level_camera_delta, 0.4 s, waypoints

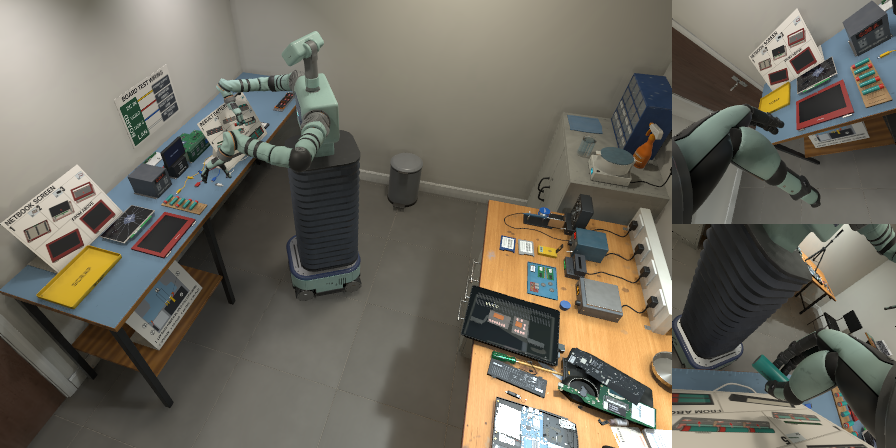R -559 1210 2067, 0 100 0, 55 0 -83, 14, tips 14 25 104, 20 51 105, 6 52 105. L -514 1070 1384, 0 100 0, 98 0 21, 81, tips 13 10 103, 18 -89 104, 3 -89 105. Base. Camera 1413, -1 70 72, 100 2 0

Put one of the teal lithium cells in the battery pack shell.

R500500501500500500486t501508498i499496498m500497499 L500499502500500500500 B446405439
